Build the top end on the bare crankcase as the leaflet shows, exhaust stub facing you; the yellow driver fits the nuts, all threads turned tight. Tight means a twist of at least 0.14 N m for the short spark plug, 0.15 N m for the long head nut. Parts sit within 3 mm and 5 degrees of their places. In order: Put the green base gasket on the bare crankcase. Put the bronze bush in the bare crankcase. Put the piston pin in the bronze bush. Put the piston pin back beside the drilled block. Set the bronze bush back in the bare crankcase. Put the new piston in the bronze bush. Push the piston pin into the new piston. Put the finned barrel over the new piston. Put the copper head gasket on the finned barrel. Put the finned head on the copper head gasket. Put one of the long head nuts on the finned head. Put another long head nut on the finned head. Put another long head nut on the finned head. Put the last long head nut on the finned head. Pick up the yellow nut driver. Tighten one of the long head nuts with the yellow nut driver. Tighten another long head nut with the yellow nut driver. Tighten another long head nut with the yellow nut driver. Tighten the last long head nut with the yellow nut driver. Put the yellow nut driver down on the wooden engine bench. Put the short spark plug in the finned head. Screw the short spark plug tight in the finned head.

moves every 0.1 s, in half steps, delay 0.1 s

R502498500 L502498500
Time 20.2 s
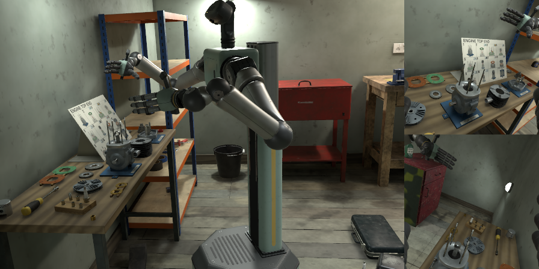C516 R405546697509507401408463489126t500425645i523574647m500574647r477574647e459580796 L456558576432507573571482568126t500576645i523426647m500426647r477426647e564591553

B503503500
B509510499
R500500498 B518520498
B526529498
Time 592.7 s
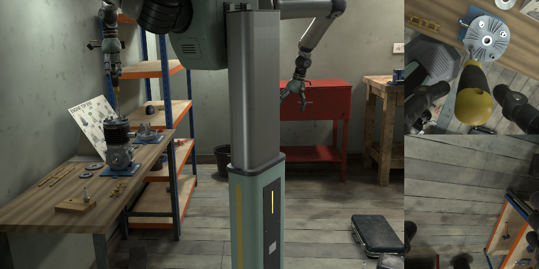C516 R609600706478597513404481482117t500432645i523567647m500567647r477567647e635484637 L412541635500600500458500591044t500532645i523397629m500470647r477400632e401445565

L501500496500388498500
L501498496500386500500e493512503
L499498496500384500500e497508503
L500498498500386498500e504494501
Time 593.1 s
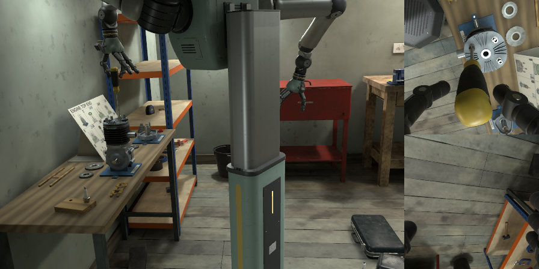C516 R609600706478597513404481482117t500432645i523567647m500567647r477567647e635484637 L412541635500600500404500528044t500532645i523397629m500470647r477400631e399447565

L500500498500386498500
L501498496500388500500e503496503
L501500496500386500500e504494501
L501498496500386498500e500502502
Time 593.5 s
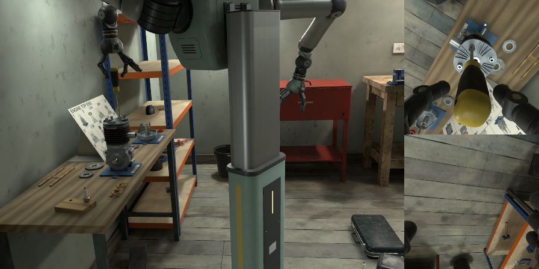C516 R609600706478597513404481482117t500432645i523567647m500567647r477567647e635484637 L412541635500600500416500445044t500532645i523397629m500470647r477400631e400446565

L501500496500386498500e500500500
L499498496500386498500
L501498496500386500500e500500502
L499500496500386500500e503494503
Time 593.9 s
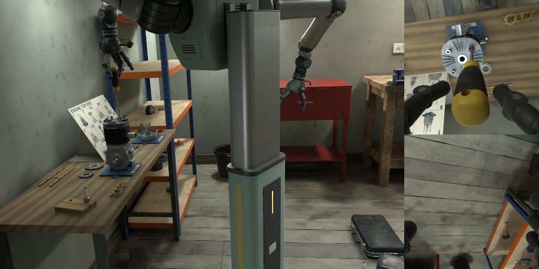C516 R609600706478597513404481482117t500432645i523567647m500567647r477567647e635484637 L412542635500600500488500401044t500532645i523397629m500470647r477400631e399447565

L501498496502386500500
L501498496502386498500e490518498
L501498496500394498500e502500502
L499500496500434498500
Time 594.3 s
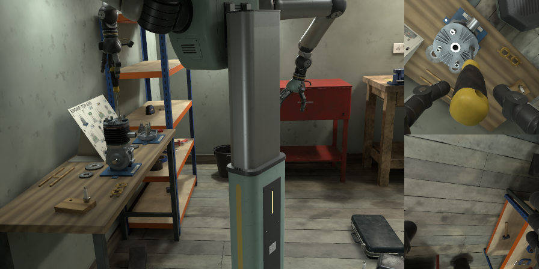C516 R609600706478597513404481482117t500432645i523567647m500567647r477567647e635484637 L412541635500600500565500424044t500532645i523397629m500470647r477400631e399448565

L500498498500476500500
Le503494503
hold
hold
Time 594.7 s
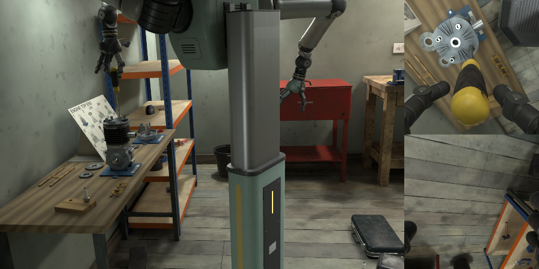C516 R610600706478597513404481482117t500432645i523567647m500567647r477567647e635484637 L412541635500600500573500432044t500532645i523397629m500470647r477400631e399447565

Lt500499500m500502500r500497498
L499498494500502500500t500495500m500505500
hold
L501498496500502500500m500505500
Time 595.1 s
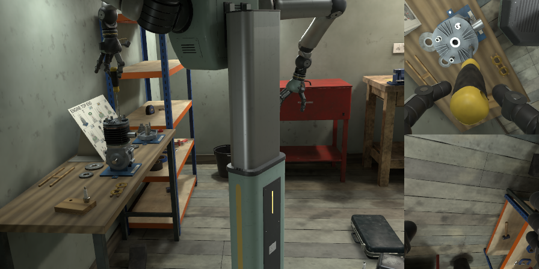C516 R609600706478597513404481482117t500432645i523567647m500567647r477567647e635484637 L412541635500600500573500431038t500529645i523397629m500473647r477398630e399447565

L500498498502504500500t500496500m500505500
L500498498502510500500t500496500m500505500
L499498496500522500500t500496500m500505500
L499498496500536500500m500505499
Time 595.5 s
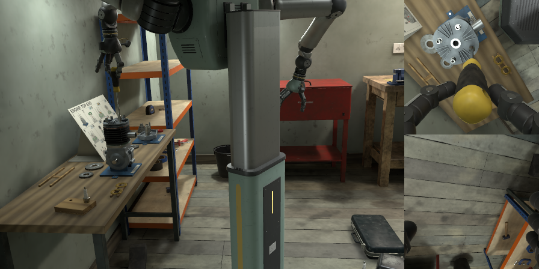C516 R610600706478597513404481482117t500432645i523567647m500567647r477567647e635484637 L412541635500600500566500425031t500526645i523397629m500477647r477397629e399447564

L501498496500564500500t500490497i500504504m500517494r500504504e509486504
L501500496500590502500t500482494i500506505m500528488r500506505
L501498496500602502500t500479492i500506505m500531486r500506505e515478505
L500498498500604500500t500478492i500506505m500531486r500506505
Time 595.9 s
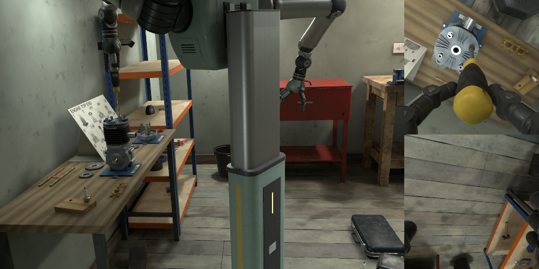C516 R609600706478597513404481482117t500432645i523567647m500567647r477567647e635484637 L411541635500600500511500401027t500524645i523403633m500479646r477402633e401443565

L500498498500604500500i500506505r500506505
L501498496500604502500i500507505r500507505e518478504
L501498496500604502500i500506504
L501498496500604500500e520476504
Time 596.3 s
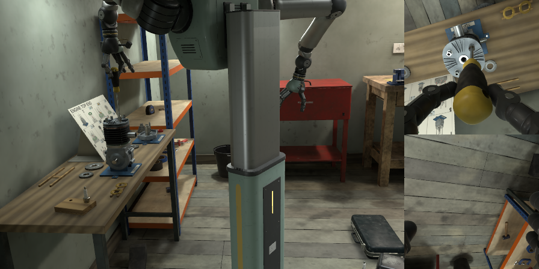C516 R609600706478597513404481482117t500432645i523567647m500567647r477567647e635484637 L411541635500600500437500422027t500524645i523410639m500479646r477410639e405439565

L501498496500604500500i500505503r500504503
L501498496500604500500i500505503r500505503e510488502
L500498498502606502500e503496503
L498498498502604502500i500504502r500501500
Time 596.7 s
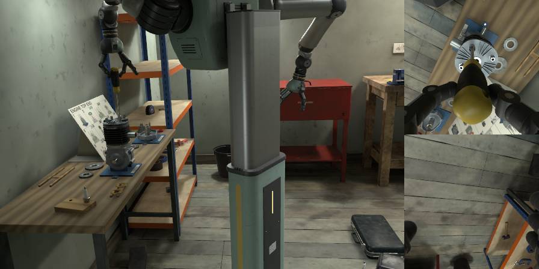C516 R610600706478597513404481482117t500432645i523567647m500567647r477567647e635484637 L412541635500600500400500490027t500524645i523415642m500479646r477415642e407436566

L499498496500604500500r500501500e502500502
L501498496500604500500i500503501r500502501
L500498498500604502500i500503501r500504502e500504502
L501498496500606502500
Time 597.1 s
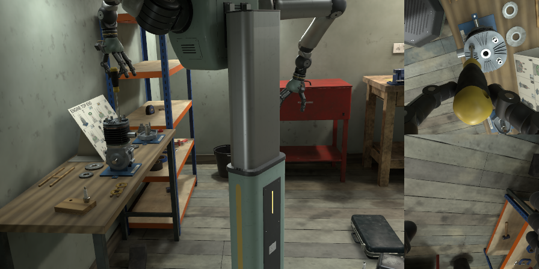C516 R609600706478597513404481482117t500432645i523567647m500567647r477567647e635484637 L412541635500600500423500563027t500524645i523419644m500479646r477417643e407436566

L501498496500604502500i500504502r500503501e498504502
L501498496500604502500
L498498498500604500500i500502501r500503501e500500502
L499498496500604500500
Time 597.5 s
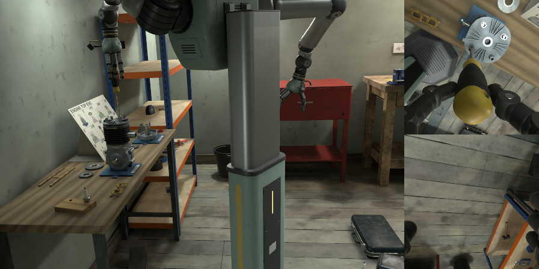C516 R609600706478597513404481482117t500432645i523567647m500567647r477567647e635484637 L411541635500600500490500600027t500524645i523422645m500479646r477420644e407436566

L501498496502604500500e498502500
L503498497502606502500e498504500
L501498496500606502500
L500498498500606502500e502500502
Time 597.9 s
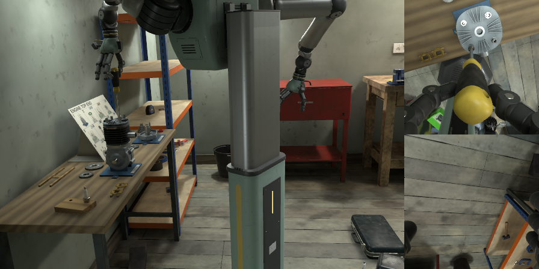C516 R609600706478597513404481482117t500432645i523567647m500567647r477567647e635484637 L411542635500600500564500577027t500524645i523422645m500479646r477422645e408435566

L500498498500604500500
L499498496500604500500e496504501
L501498496500604500500
L501500496500604500500
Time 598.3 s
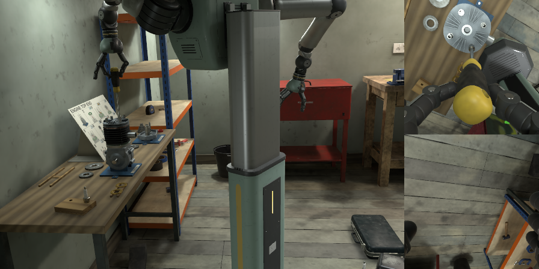C516 R609600706478597513404481482117t500432645i523567647m500567647r477567647e635484637 L411542635500600500600500509027t500524645i523422645m500479646r477422645e408435566

L501498496500600502500
L502500498502592502500e535468510
L500500498500564500500e541464511
L501498496500528500500
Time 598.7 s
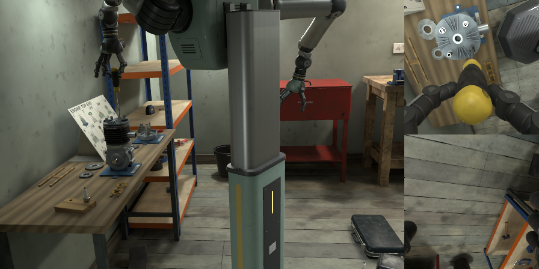C516 R610600706478597513404481482117t500432645i523567647m500567647r477567647e635484637 L412542635500600500585500447027t500524645i523422645m500479646r477422645e414429568

hold
hold
hold
hold
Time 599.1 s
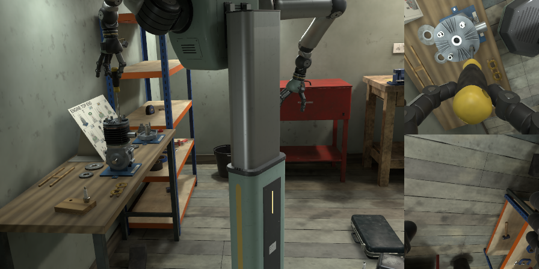C516 R609600706478597513404481482117t500432645i523567647m500567647r477567647e635484637 L411542635500600500584500445027t500524645i523422645m500479646r477422645e415428568

L501498496t500486495m500521492
Lt500497499m500505499
L501500496498498500500t500501500m500499500
hold
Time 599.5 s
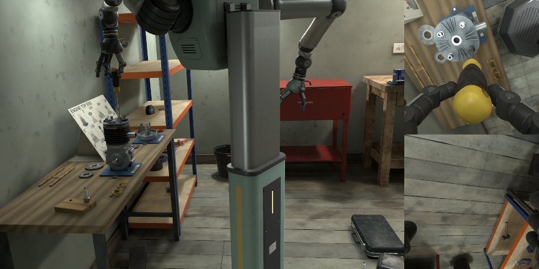C516 R610600706478597513404481482117t500432645i523567647m500567647r477567647e635484637 L412542635500600500584500446030t500525645i523422645m500478647r477422645e415428568

L499500496500496500500t500501500
L499498496502490500500t500501500m500500499
L501498496500478500500t500504500m500497500
L501500496500466500500t500508500i500490495m500492500r500490495
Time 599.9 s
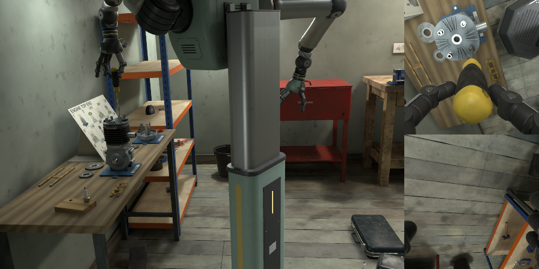C516 R609600706478597513404481482117t500432645i523567647m500567647r477567647e635484637 L412541635500600500588500453033t500527645i523422645m500476646r477422645e414429568

L500500498500446500500i500486492r500484491
L501500496500424498500t500504500i500486492m500495500r500484490
L501498496502406498500t500501500i500487491r500487491e467532493
L499498496500394500500i500488491r500490493
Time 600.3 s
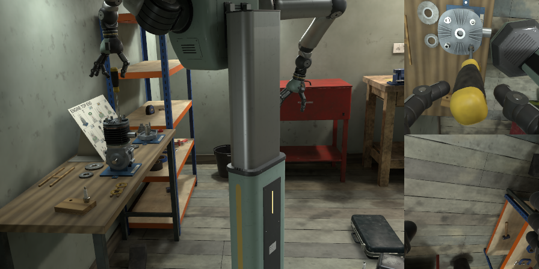C516 R610600706478597513404480482117t500432645i523567647m500567647r477567647e635484637 L412542635500600500600500506046t500533645i523407637m500469646r477405635e409433566

L497498495500386500500i500491493r500493495
L501498496500386500500
L501500496500386500500i500498498r500499499
L501500496500386500500r500499499
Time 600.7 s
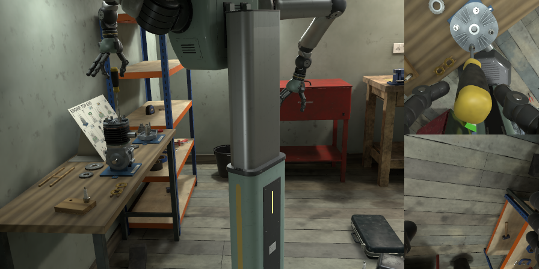C516 R609600706478597513404481482117t500432645i523567647m500567647r477567647e635484637 L411542635500600500561500580046t500533645i523398630m500469646r477398630e404439566

L500498498502386498500
L501498496502386498500i500499499e488520499
L499500496500386500500e495512503
L499498496500386500500e495510503
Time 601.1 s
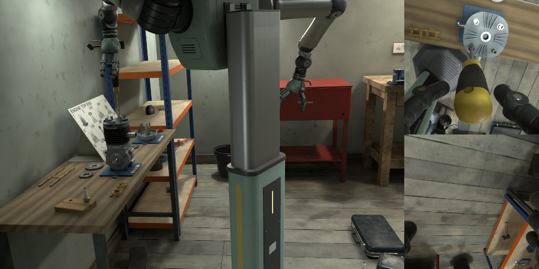C516 R609600706478597513404481482117t500432645i523567647m500567647r477567647e635484637 L411542635500600500480500598046t500533645i523398629m500469646r477398629e401444565

L500498498500384498500
L501500496500384498500
L501500496500388500500e495512503
L501500496500388500500e503498505
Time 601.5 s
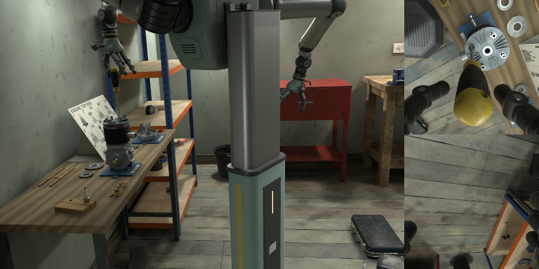C516 R609600706478597513404481482117t500432645i523567647m500567647r477567647e635484637 L411542635500600500412500548046t500533645i523398629m500469646r477398629e399447565

L501498496500386500500e507490504
L501498496500384498500
L501498496500386498500e502500502
L499500496500386500500e503496503
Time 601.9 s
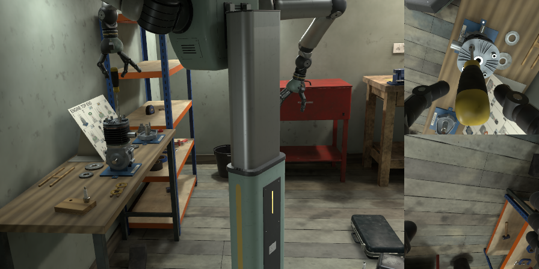C516 R610600706478597513404480482117t500432645i523567647m500567647r477567647e635484637 L412542635500600500407500464046t500533645i523398629m500469646r477398629e399447565

L498498498500386500500e503496505
L501500496500386498500e502498502
L501498496500386498500
L501498496500386500500e500502502
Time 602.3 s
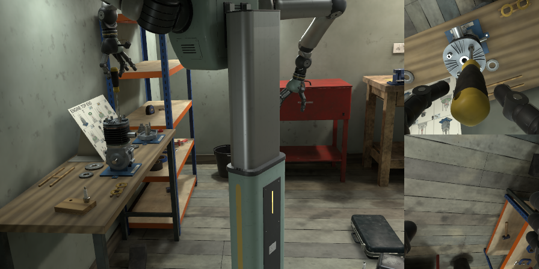C516 R610600706478597513404481482117t500432645i523567647m500567647r477567647e635484637 L412542635500600500466500406046t500533645i523398629m500469646r477398629e399447565

L499498496500386500500e502498502
L501498496502386500500
L501500496502384500500e496508501
L501500496500394498500e504494501
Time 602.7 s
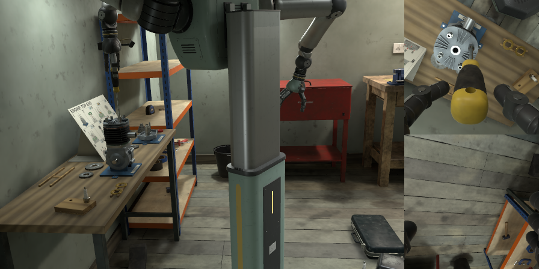C516 R610600706478597513404481482117t500432645i523567647m500567647r477567647e635484637 L411542635500600500550500413046t500533645i523398629m500469646r477398629e399448565

L501498496500434498500
hold
hold
hold
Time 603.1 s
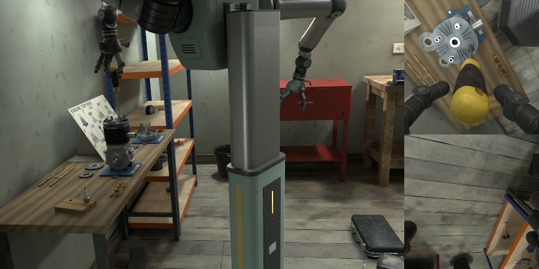C516 R609600706478597513404481482117t500432645i523567647m500567647r477567647e635484637 L412542635500600500573500432046t500533645i523398629m500469646r477398629e399447565

L498498498t500497500m500503500
Lt500495500m500505500
hold
L500498498500502500500t500495500m500505500
L501498496500506500500t500495500m500505500
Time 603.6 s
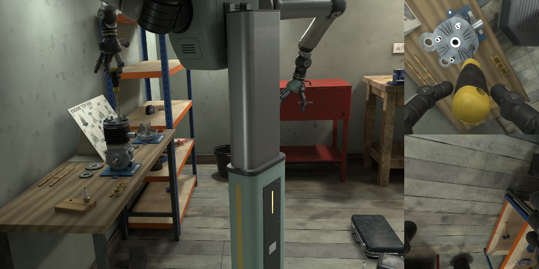C516 R609600706478597513404481482117t500432645i523567647m500567647r477567647e635484637 L411541635500600500572500431037t500528645i523398629m500474646r477398629e399447565

L501498496500510500500t500495500m500505500
L501500496500520500500t500495500m500505500
L500500498500536500500t500497499m500506498
L501500496500564502500t500489497i500505504m500518494r500504503e509484504
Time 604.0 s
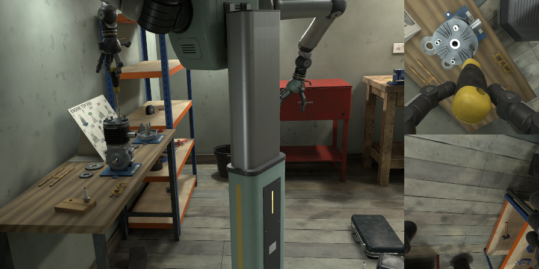C516 R610600706478597513404481482117t500432645i523567647m500567647r477567647e635484637 L411541635500600500560500420031t500525645i523398629m500477647r477398629e399447565

L499500496500590502500t500482493i500506505m500529488r500506505
L501498496500602500500t500480492i500506505m500530486r500506505
L500498498500606500500t500478492i500506505m500531486r500506505e514478501
L500498498500606500500i500506505r500506505
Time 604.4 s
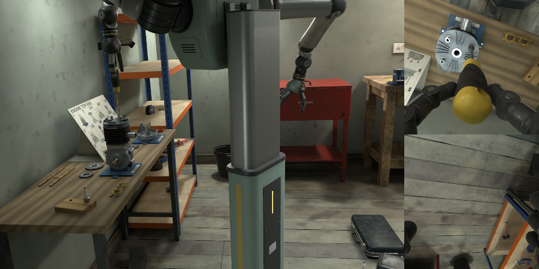C516 R609600706478597513404481482117t500432645i523567647m500567647r477567647e635484637 L411542635500600500492500400027t500524644i523404635m500479646r477404635e402443565

L501498496500604500500i500507505r500507505e518478504
L501498496500606500500i500507504r500507504
L499498496500604500500i500507504r500504503e518478504
L501498496500604500500i500507504r500505503
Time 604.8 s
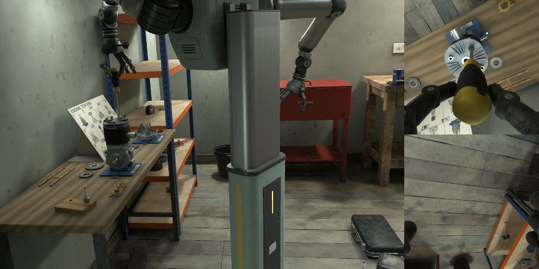C516 R610600706478597513404481482117t500432645i523567647m500567647r477567647e635484637 L411542635500600500423500436027t500524644i523413640m500479646r477412640e405438566

L500498498502604500500i500507504r500505503
L500498498502606500500i500506503r500502501e506494501
L499498496500604502500r500502501
L499498496500604502500i500503501r500502501e499502504
